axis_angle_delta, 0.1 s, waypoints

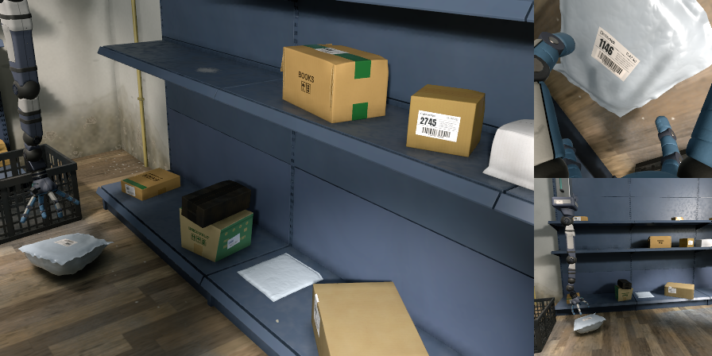R 14 -64 218, 7 -34 -94, -20 92 -34, 132, tips 0 -72 147, 114 0 129, 0 76 147, -114 0 129. Base. Camera -460 -2230 1217, 53 76 -38, 82 -57 1

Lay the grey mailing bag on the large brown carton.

position: -0.5 2.5 0.2; rotation: -0.38 0.92 0.00 0.5; gripper: 12.9; thumb: 0.0 -0.3 0.0; index: 0.0 0.0 0.0; middle: 0.0 -0.3 0.0; ring: 0.0 0.0 0.0
base: 0.0 0.0 0.0
